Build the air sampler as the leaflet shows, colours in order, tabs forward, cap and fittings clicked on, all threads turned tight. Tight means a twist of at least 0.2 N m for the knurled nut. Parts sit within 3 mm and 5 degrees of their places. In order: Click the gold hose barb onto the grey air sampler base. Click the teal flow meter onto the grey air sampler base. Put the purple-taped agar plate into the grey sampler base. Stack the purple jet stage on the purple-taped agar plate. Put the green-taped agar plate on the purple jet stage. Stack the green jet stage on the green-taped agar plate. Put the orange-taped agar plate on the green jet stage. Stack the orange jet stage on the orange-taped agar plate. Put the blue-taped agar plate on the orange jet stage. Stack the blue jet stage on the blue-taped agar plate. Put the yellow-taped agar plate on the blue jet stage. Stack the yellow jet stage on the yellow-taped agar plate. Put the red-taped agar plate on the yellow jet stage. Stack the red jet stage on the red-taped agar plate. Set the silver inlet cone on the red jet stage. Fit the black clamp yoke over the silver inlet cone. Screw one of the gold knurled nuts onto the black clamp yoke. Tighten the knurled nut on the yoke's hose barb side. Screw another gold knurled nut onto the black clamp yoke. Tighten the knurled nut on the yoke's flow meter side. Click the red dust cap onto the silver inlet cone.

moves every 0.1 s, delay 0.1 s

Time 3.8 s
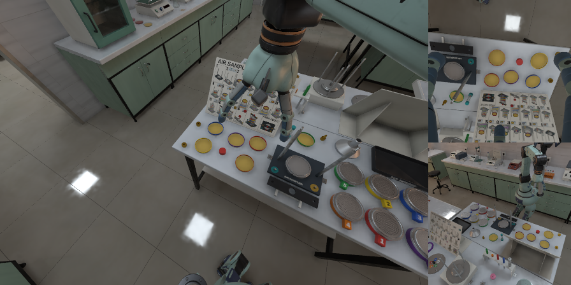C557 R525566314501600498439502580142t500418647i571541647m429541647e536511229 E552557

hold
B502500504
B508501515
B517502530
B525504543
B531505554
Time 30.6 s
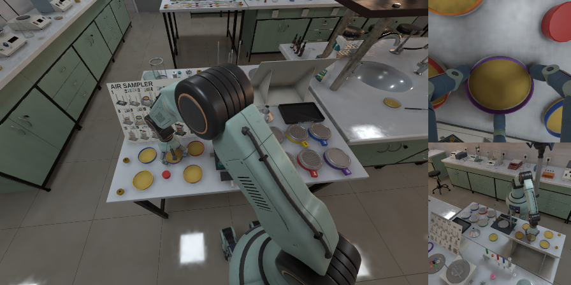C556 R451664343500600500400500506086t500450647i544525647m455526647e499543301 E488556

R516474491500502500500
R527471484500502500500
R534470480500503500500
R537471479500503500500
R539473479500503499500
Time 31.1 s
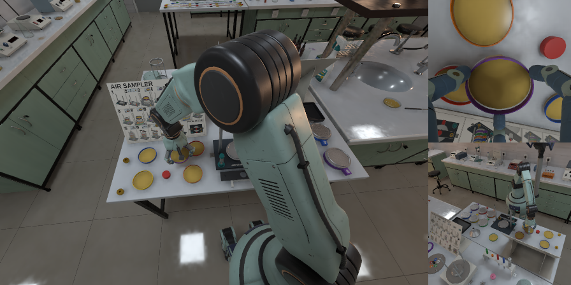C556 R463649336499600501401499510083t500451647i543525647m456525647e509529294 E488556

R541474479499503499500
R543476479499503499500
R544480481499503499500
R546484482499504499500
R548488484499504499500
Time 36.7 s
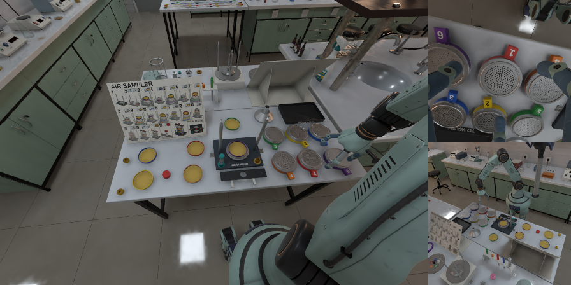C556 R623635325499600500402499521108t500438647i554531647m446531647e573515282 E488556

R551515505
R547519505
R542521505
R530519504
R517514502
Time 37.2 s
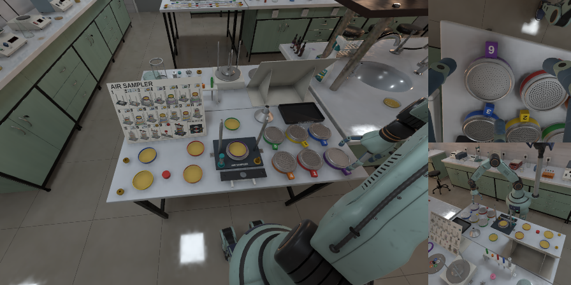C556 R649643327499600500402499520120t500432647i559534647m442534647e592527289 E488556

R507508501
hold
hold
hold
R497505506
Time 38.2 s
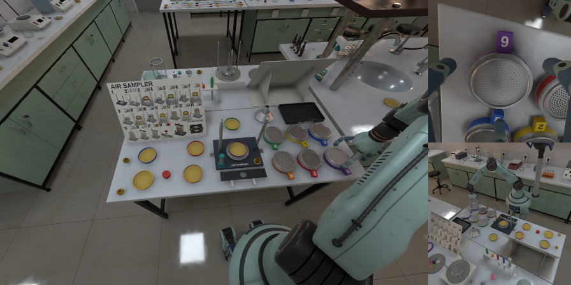C556 R650653335499600500402499520120t500432647i559534647m442534647e597534296 E488556

R498521503
R499514501t500506500i496498500m504498500
R500507500i491495500m508495500
R500503500
Ri497498500m503498500
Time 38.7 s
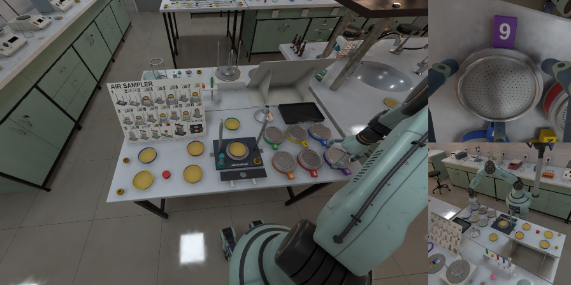C556 R649662338499600500402499520115t500435647i557533647m443533647e599540300 E488556

Rt500502500i495497500m506497500
Rt500515500i480489499m521488499
Rt500526499i466480495m535480495
Rt500529498i462478493m539478493
Ri463479493m538478493
R500498500t500529498
R500489500
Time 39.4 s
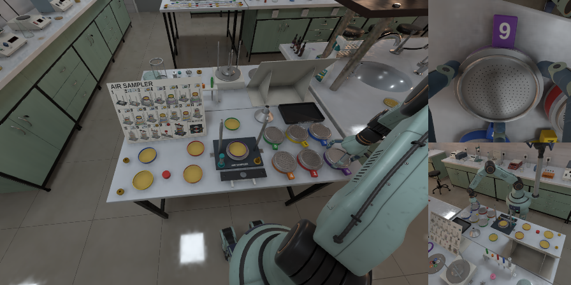C556 R649663338500600500402500520105t500438647i552529647m448530647e599540300 E488556

R498477499t500528498i464480494m536480494
R490467497t500526498i466481494m534481494
R479461496500501500500t500524498i468482495m533482495
R465469493t500523499i469483496m531482496
R454480490500502500500t500522499i470484496m530483496
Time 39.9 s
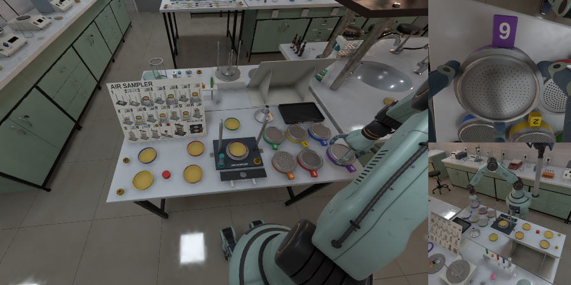C556 R644650337500600501402500521105t500438647i552529647m448530647e592531295 E488556

R449489490i471484497m529483497
R447493490499502501500
R447494490t500521499i472485497m529484497
R447494490500501501500i471484497m529483497
R447494490500501501500
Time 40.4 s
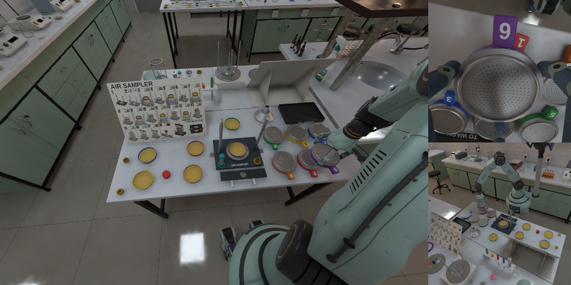C556 R617643332500600500403500524105t500438647i552530647m448530647e574518288 E488556

R447494490
R447494491499501501500t500522499m530483496
R447494491
R447494491500501501500
R447494492500501501500
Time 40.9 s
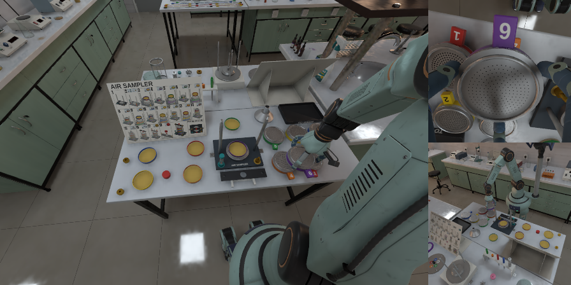C556 R588640326501600500403500525105t500438647i552530647m448530647e559510279 E488556

R447495493500501501500
R446495496
R446495501499501501500
R446494507499502501500
R449495516500502502500
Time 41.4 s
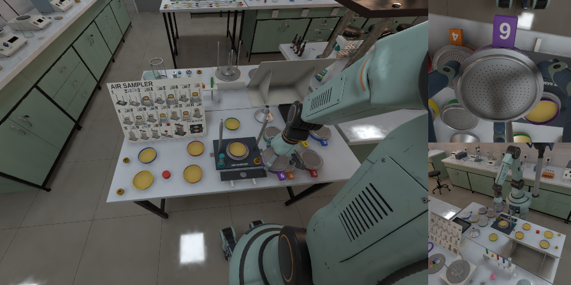C556 R559637324501600500404501527105t500438647i552530647m448530647e549507270 E488556

R453496525500502502500
R458499533500502501500
R464503539500502501500
R471512540500502501500
R478520535500502501500
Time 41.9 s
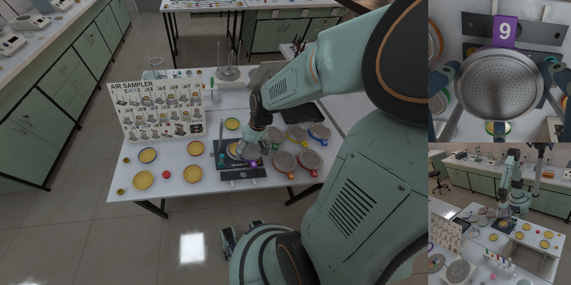C556 R535637338501600500405501531105t500438647i552530647m448530647e544510279 E488556

R488522523
R495519511501501501500
R499510503
R500503500
hold
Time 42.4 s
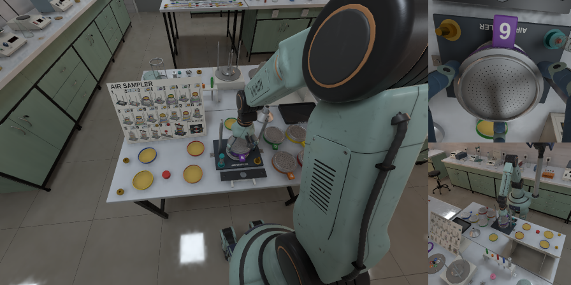C556 R529646348500600500406500534105t500438647i552530647m448530647e540517292 E488556

hold
R499506501
R499513501
R499516500
R499515500
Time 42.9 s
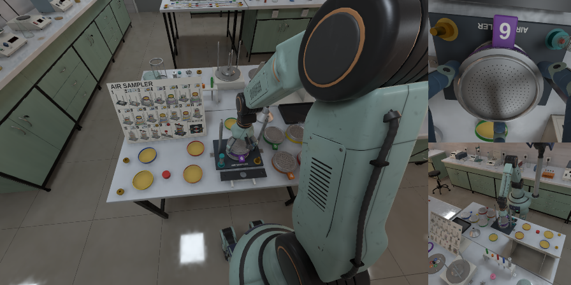C556 R529649348500600500406500534105t500438647i552530647m448530647e540519294 E488556

R500511500
R500507500t500517500i477487499m523487499
R500503500t500506500i492496500m508495500
R500500500t500499500i501501500m499501500
Rt500497500i503502500m497501500
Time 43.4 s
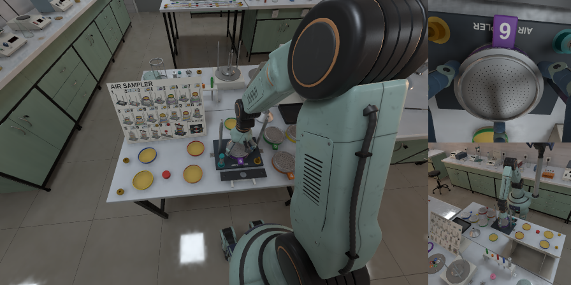C556 R528655348500600500406500534106t500438647i552530647m447530647e539522298 E488556

Rt500495500i504502500m496502500
Rt500494500i506503500m495503500
Rt500496500i504502500
Rt500499500m498502500
R500498500
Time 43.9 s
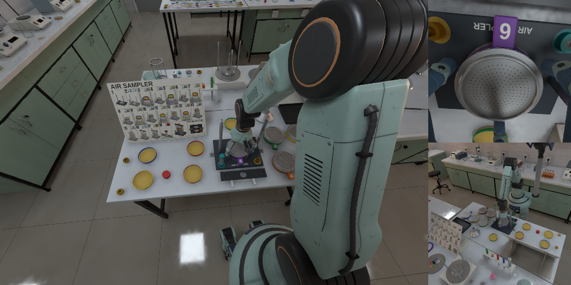C556 R528655348500600500406500534119t500431647i558533647m442533647e539521298 E488556

R500489500
R500478500t500507500i496498500m505497500
R500465500i491495500m509495500
R500456500
R499450501i496498500m504498500
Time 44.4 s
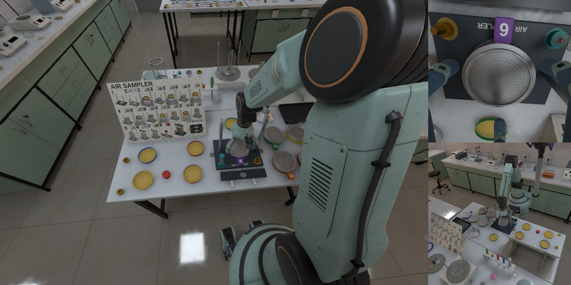C556 R528645348500600501406500534111t500437647i555532647m445532647e540517292 E488556

R499449502i498499500m502499500
R499448503t500501500
R498449505t500503500
R497449508t500501500m501499500
R496451512t500505500i494496500m506496500
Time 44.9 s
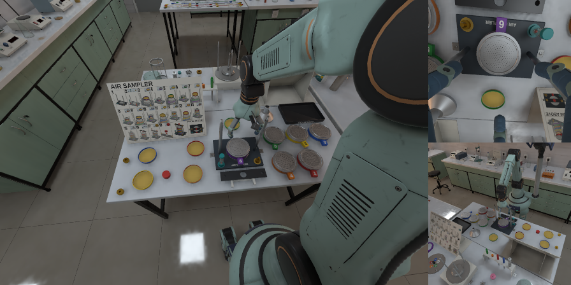C556 R528617350500600501406500534101t500440647i550529647m450529647e543509276 E488556

R495460517t500502500i499500500m501500500
R493473523t500504500i496498500m504498500
R491495529t500500499i502502500m498501500
R491515533t500500499m498501500
R492530533t500499500
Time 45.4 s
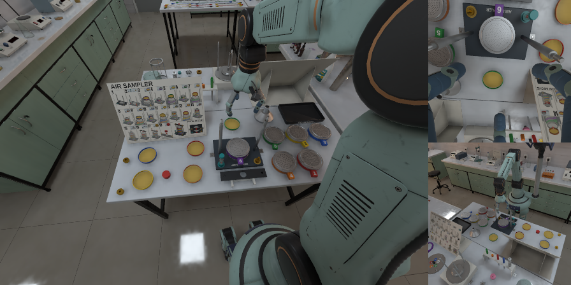C556 R525600361500600500406500534094t500444647i547527647m453527647e542511279 E488556

R493539531
R494544528
R495545527
R498546526
R501547526
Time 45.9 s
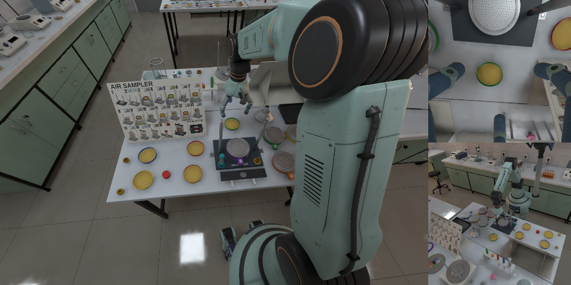C556 R521620377500600500406501534097t500443647i549529647m451528647e538522299 E488556

R504547525
R507546523
R511544521501499500500
R513540518501498500500
R510530511
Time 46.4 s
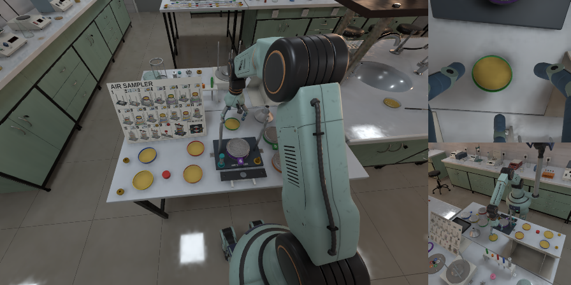C556 R524645390500600499406501533097t500443647i549529647m451528647e537539316 E488556

R506521505
R503510502
R501503500
hold
R500500500
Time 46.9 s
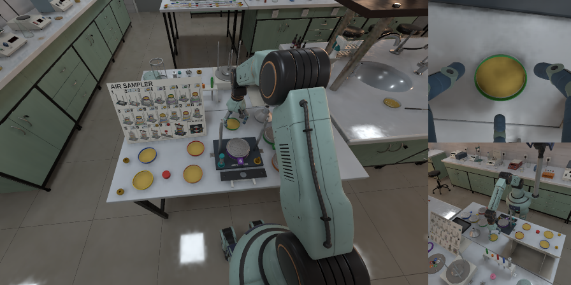C556 R527655393500600500405500532097t500443647i549529647m451528647e538545321 E488556

R499502501
R498510504
R498519506t500506500i497497500m504498500
R498522505
R499519503i497498500m504498500
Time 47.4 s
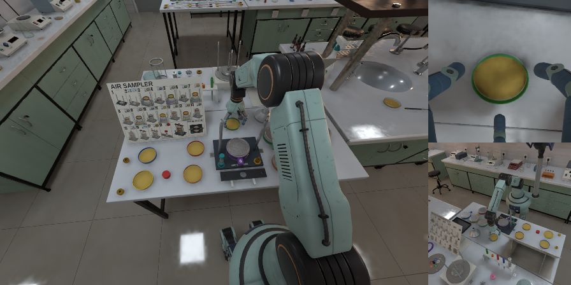C556 R526659394500600500405500532096t500444647i548528647m451528647e537548323 E488556

R500511501t500503500i496498500m504498500
Rt500504500i496498500m504497500
Rt500504500i496498500m504497500
Rt500501500i498499500m502499500
R500498500t500505499i492496499m508495499
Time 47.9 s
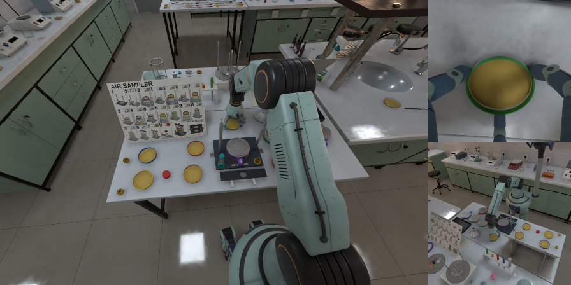C556 R526665395500600500405500532086t500450647i544526647m456526647e537552325 E488556

R500490500t500510499i487492498m514492498
R500479499t500512499i485491498m516491498
R500466497m515491498
R500457495
R501452490
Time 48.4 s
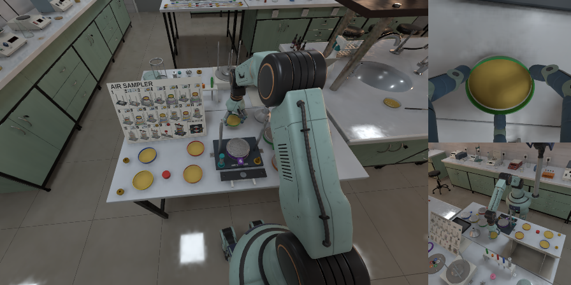C556 R526653394500600501405500532083t500451647i543525647m457525647e537546321 E488556

R502452485
R503453480
R503457475
R503460471
R504462467
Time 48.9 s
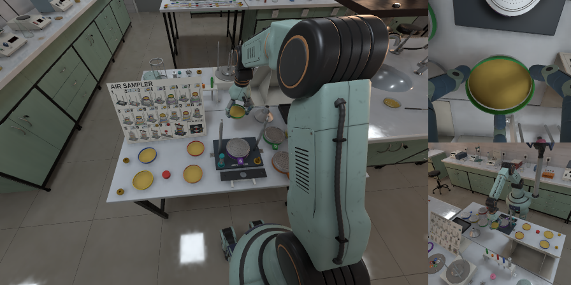C556 R527628384500600501405500532083t500451647i543525647m457525647e539529307 E488556

R505464465
R505465463
R502470461
R498476458
R496489459
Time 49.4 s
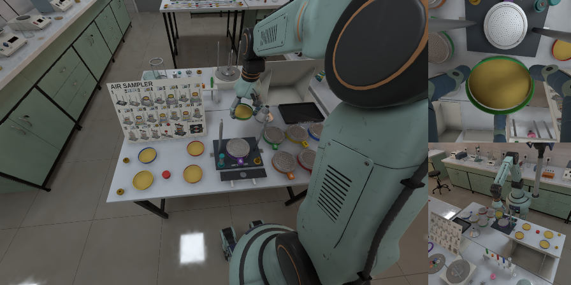C556 R529610364500600501405500532083t500451647i543525647m457525647e543514286 E488556

R495504462
R498523473
R501537486
R503545494
R503548498
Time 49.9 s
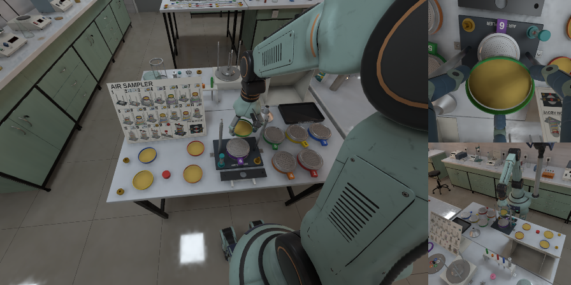C556 R528620349500600500405500532083t500451647i543525647m457525647e543509276 E488556

R502548499
R500543499
R500532499
R500520500
R500510500
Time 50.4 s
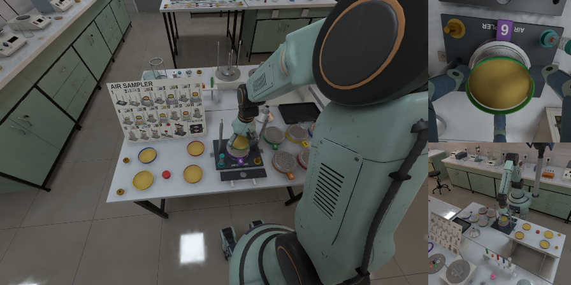C556 R529642348500600500405500532083t500451647i543525647m457525647e541515289 E488556

hold
hold
hold
R501509500
R501518500
R500518500
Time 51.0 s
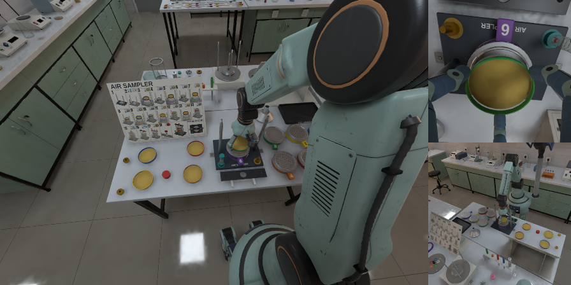C556 R529645348500600500405500532083t500451647i543525647m457525647e540517291 E488556

R500512500t500508499i489495499m510493499
Rt500503500i496498500m503498500
Rt500499500i501500500m499501500
Rt500497500i503501500m498502500
Rt500495500i505502500m496502500
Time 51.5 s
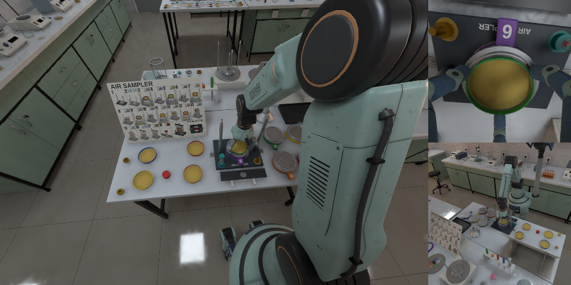C556 R529650348500600500405500532086t500449647i544525647m456526647e540519295 E488556

Rt500494500i505503500m495502500
Rt500496500i503502500m497502500
R500498500m498501500
R500490500
R501481497
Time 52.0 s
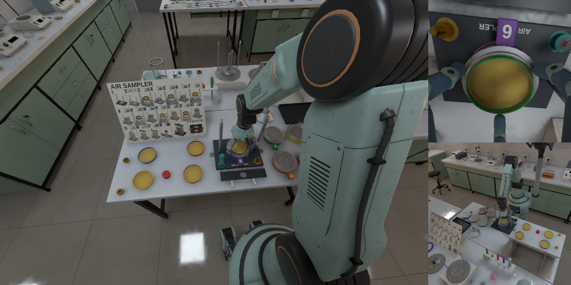C556 R529649348500600500405500532096t500444647i549528647m452528647e540519295 E488556

R507477487500501500500
R515477477500502500500
R522482468500503500500
R528487463499504500500
R532490463499505500500
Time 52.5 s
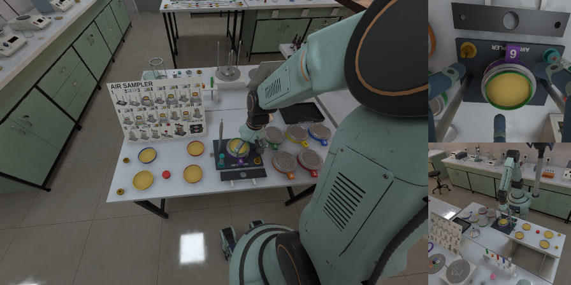C556 R536638337500600501406500535096t500444647i549528647m451528647e544511281 E488556

R536493467499506500500
R541496480499506499500
R543499496499507499500t500497500i502502500m498501500
R541501515499507499500
R538503530500506499500t500495500i505503500m495503500
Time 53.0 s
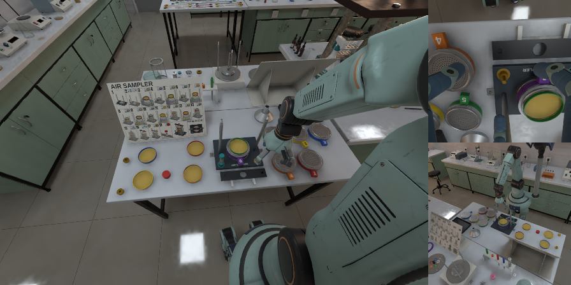C556 R557635326499600500411499546098t500442647i549528647m451529647e549507269 E488556

R533504540500505499500t500490500i509505500m491505500
R528505544500505499500
R524508546500505499500
R521510546500505499500
R518514543501505500500
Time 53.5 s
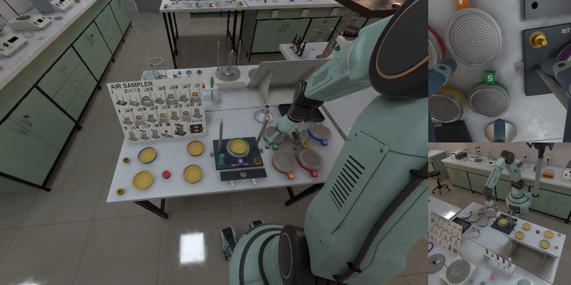C556 R573638348500600499416500555119t500432647i558534647m442534647e555514287 E488556

R515518537501504500500
R510518525501503499500
R506516513
R502509505
hold
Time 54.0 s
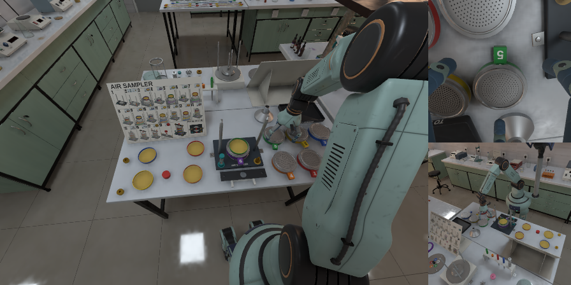C556 R579647362500600500420500559119t500432647i558534647m442534647e560524301 E488556

hold
hold
R500505506
R501510513
R502515520
R502519523
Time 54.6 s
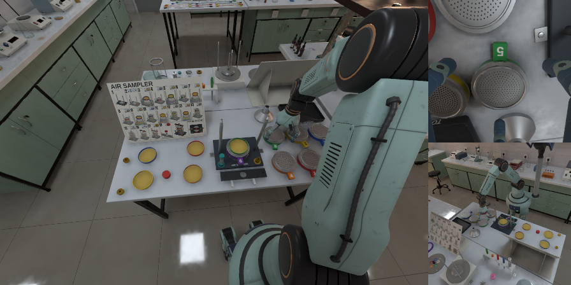C556 R580649365500600500419500559119t500432647i558534647m442534647e561526305 E488556

R501523518
R501525509
R500520503
R500513501t500507500i496497500m504497500
R500507500i492495500m508495500
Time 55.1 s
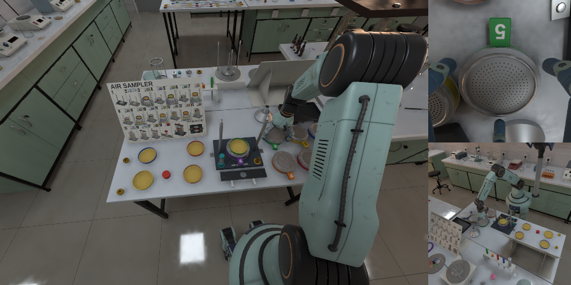C556 R580661373500600500419500559119t500432647i558534647m442534647e563536314 E488556

R500504500i496498500m504498500
Rt500502500i496498500m500501500
Rt500503501i493496501m508496501
Rt500515500i478487499m523487499
Rt500527499i464479495m537478495
Rt500529498i461478493m539477493
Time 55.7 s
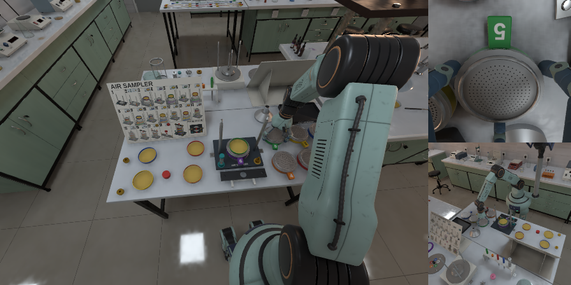C556 R580663373500600500419500559107t500438647i553530647m447531647e563537315 E488556

Ri462479493
R501498500t500529497
R500489500
R500476499i463480493
R499461499
R498450499
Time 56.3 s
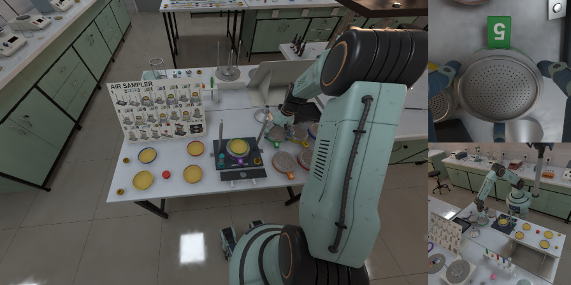C556 R580656372500600500419500559105t500439647i552529647m447530647e562534312 E488556

R497446500
R496446499t500527497m537478493
R493446498t500527498i464480494
R491446498499499501500
R488446497t500526498i465481494m536479494
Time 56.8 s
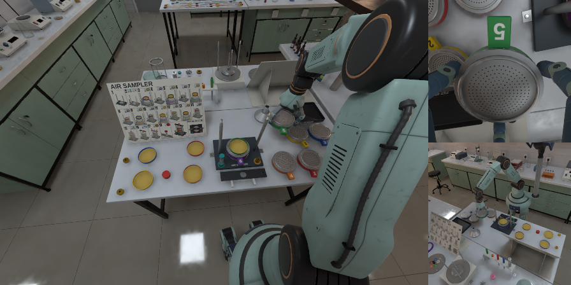C556 R577626372500600501419500559105t500439647i552529647m447530647e558522299 E488556

R485448496500499500500
R479451495500498500500i466482494m535479494
R473454493499498500500
R465461491499498500500t500525499i467482495m534479495
R458470490500497500500
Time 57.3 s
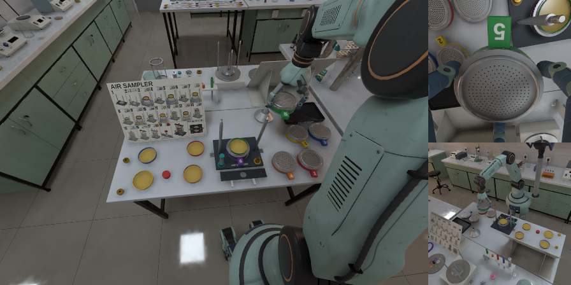C556 R566599369500600500418500557105t500439647i552529647m447530647e553514287 E488556

R453480488500496501500
R450489485499496501500
R450497481499496501500
R453505477500496501500t500527498i466481494m536479494
R462518474500495501500
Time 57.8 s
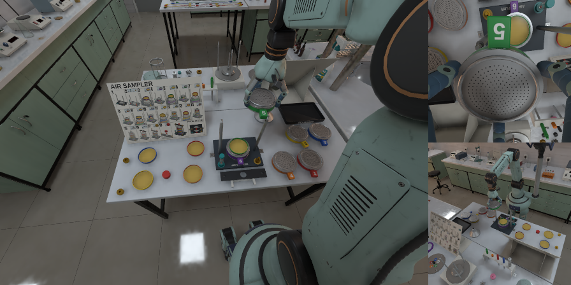C556 R540592361500600500414500551106t500438647i552529647m447530647e547509277 E488556

R472532473500494500500
R484542479500495500500
R492549485499496501500
R498552491499497501500
R499553494
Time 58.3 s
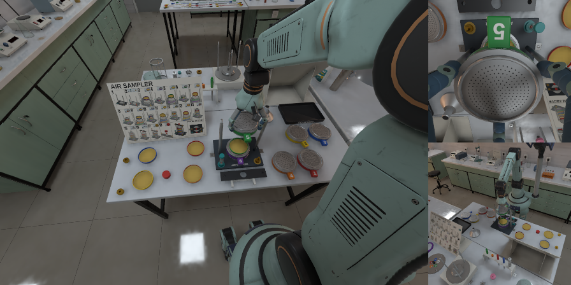C556 R529614350500600500410500543105t500438647i552529647m447530647e544508274 E488556

R500551496500499500500
R500546498t500526498i467482495m535479495
R500535499
R500523499
R500511499
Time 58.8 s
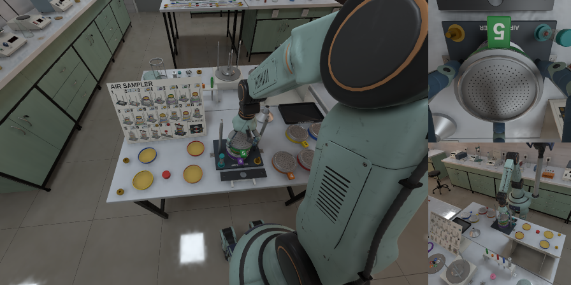C556 R529638348500600500409500542105t500438647i552529647m447530647e542514286 E488556

hold
hold
R500506500500499500500
R499513500
R499516500
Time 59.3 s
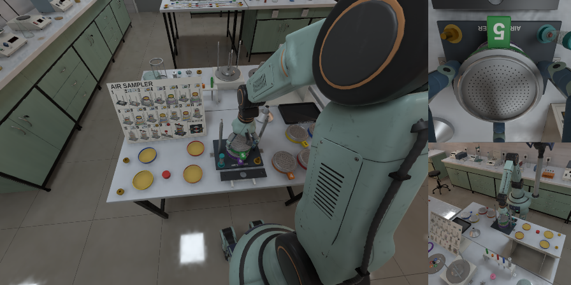C556 R529642348500600500409500541105t500438647i552529647m447530647e541515289 E488556

R500514500
R500511500
R500508500t500520500i474486498m527483498
Rt500507500i491495500m509494500
Rt500499500i501500500m499501500
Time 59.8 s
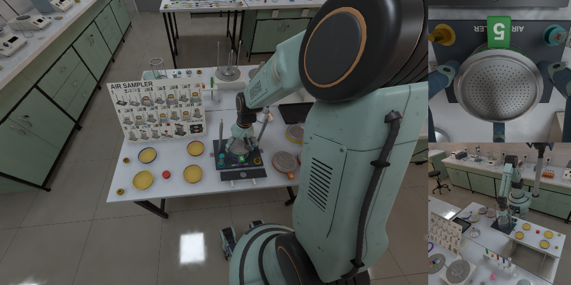C556 R528648348500600500409500541106t500438647i552529647m446530647e540518293 E488556

Rt500497500i503501500m498502500
R500499500t500495500i504502500m496502500
Rt500494500i506504500m495504500
Rt500496500i504503500
Rt500499500m499501500
R500498500m501500500
